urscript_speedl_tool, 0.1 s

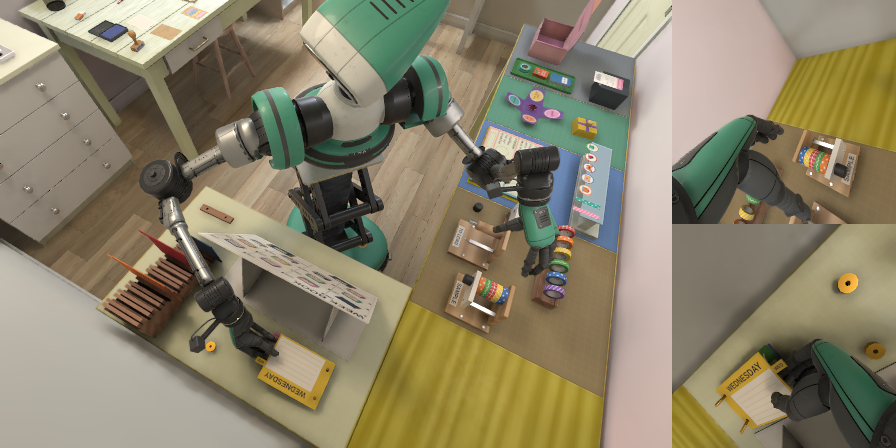R -114 887 129, 84 39 -39, -45 89 -7, 17, tips 15 32 124, 21 65 126, 5 62 126, -12 62 122, -28 64 109. L 446 684 331, 0 100 0, -39 0 92, 96, tips 15 12 123, 21 -106 124, 4 -106 125, -13 -107 122, -28 -104 102. Base. Camera 1739, 5 87 49, 100 -5 0

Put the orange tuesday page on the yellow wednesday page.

speedl(in_tool([-0.012, 0.020, -0.076, -0.05, -0.10, 0.00]), a=5) # right
rq_move(209) # right
set_thumb([0.000, 0.000, 0.000]) # right
set_index([0.000, 0.000, 0.000]) # right
set_middle([0.000, 0.000, 0.000]) # right
set_ring([0.000, 0.000, 0.000]) # right
set_little([0.000, 0.000, 0.000]) # right
speedl(in_tool([0.000, 0.000, 0.000, 0.00, 0.00, 0.00]), a=5) # left
rq_move(0) # left
set_thumb([0.000, 0.000, 0.000]) # left
set_index([0.000, 0.000, 0.000]) # left
set_middle([0.000, 0.000, 0.000]) # left
set_ring([0.000, 0.000, 0.000]) # left
set_little([0.000, 0.000, 0.000]) # left
set_base([0.000, 0.000, 0.00])
